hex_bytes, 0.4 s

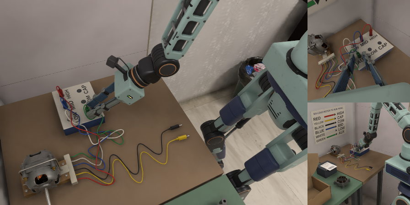R -126 634 453, -71 70 -8, -10 2 99, 30. Base. Camera 705, 8 79 61, 100 -10 0

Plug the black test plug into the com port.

7E98037117F97E17FAC7C800800800
